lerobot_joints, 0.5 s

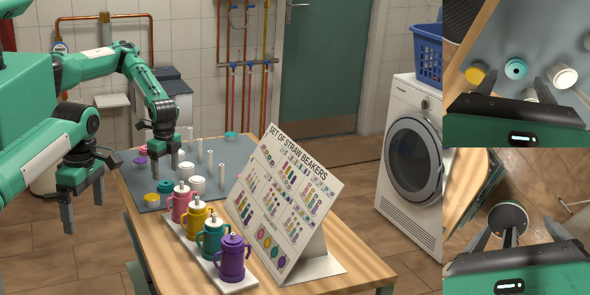R joints 99 68 -82 140 -75 98 -94, 362 -268 270, 0 0 -100, -21 -98 0, 110. L joints 78 72 -97 130 75 -78 27, 412 324 75, 0 0 -100, 54 84 1, 76. Torso joints 655. Base. Camera 736 -1224 873, -8 91 -41, 99 10 2
{"right_j1.pos": 98.6, "right_j2.pos": 67.8, "right_j3.pos": -81.5, "right_j4.pos": 140.3, "right_j5.pos": -75.5, "right_j6.pos": 98.0, "right_j7.pos": -94.4, "right_grip.pos": 100, "left_j1.pos": 78.2, "left_j2.pos": 72.1, "left_j3.pos": -97.2, "left_j4.pos": 129.9, "left_j5.pos": 74.7, "left_j6.pos": -78.4, "left_j7.pos": 27.2, "left_grip.pos": 69, "t1.pos": 655.0, "forward.pos": 0.0, "left.pos": 0.0, "turn_left.pos": 0.0}

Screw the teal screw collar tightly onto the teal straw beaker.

{"right_j1.pos": 99.2, "right_j2.pos": 67.7, "right_j3.pos": -81.1, "right_j4.pos": 140.0, "right_j5.pos": -74.5, "right_j6.pos": 98.6, "right_j7.pos": -94.3, "right_grip.pos": 100, "left_j1.pos": 76.6, "left_j2.pos": 71.7, "left_j3.pos": -97.8, "left_j4.pos": 129.0, "left_j5.pos": 73.0, "left_j6.pos": -77.0, "left_j7.pos": 27.3, "left_grip.pos": 69, "t1.pos": 649.1, "forward.pos": 0.0, "left.pos": 0.0, "turn_left.pos": 0.0}
